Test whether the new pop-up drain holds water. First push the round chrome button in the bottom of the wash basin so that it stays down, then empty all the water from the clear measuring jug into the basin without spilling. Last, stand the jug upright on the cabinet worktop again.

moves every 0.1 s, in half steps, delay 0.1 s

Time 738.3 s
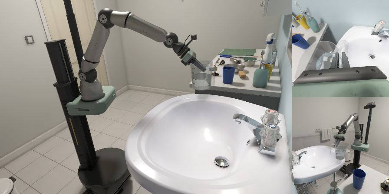C524 R567571481570568478471498404010e446497520

R461492395498516497500
R459492396498516497500
R459494396499514498500
R459494396496514498500
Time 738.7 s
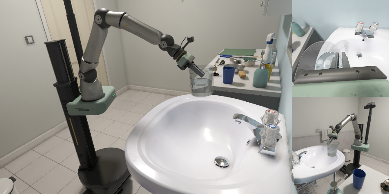C524 R559570458568566468461497408010e443497513

R460494398496514498500
R460492398498514497500
R459492396498516497500
R459494396496516498500
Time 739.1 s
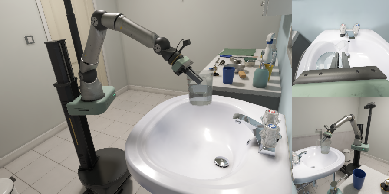C524 R550569434565564459451494413010e441499506

R460492398496514498500
R458492395493514497500
R459490396487512498500
R466492404477510497500
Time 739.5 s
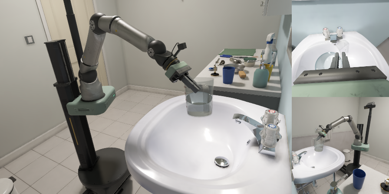C524 R541568411560562449441491420010e441503498

R470490411470508497500
R478490432467504499500
R484490449465500500500
R489492462465498500500
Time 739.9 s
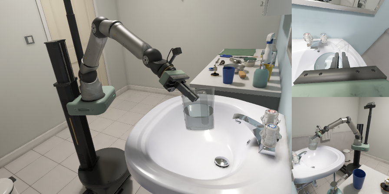C524 R534567391557549433437474427010e444508494

R489492467467500499500
R493494481471500499500
R496496493478500499500
R496496498481500500500
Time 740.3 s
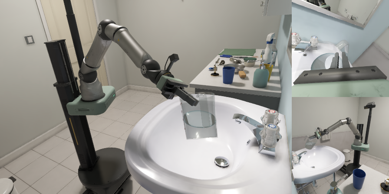C524 R532566383557531424437456436010e451511496

R498496501483500499500
R500500504485498498500
R500498507486500499500
R498498508484500500500
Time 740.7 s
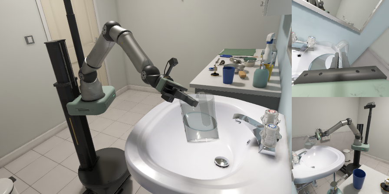C524 R531566383557521421437449442010e455513499

R500498512483500499500
R499502510485500498500
R500502512486500499500
R500500512483500499500
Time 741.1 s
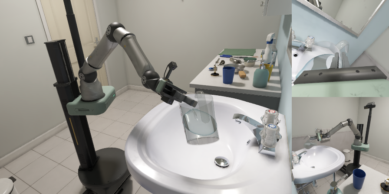C524 R531567385557511418437442448010e460515502

R500502512483500499500
R500504512483500499500
R499502514483500499500
R501504513483500499500
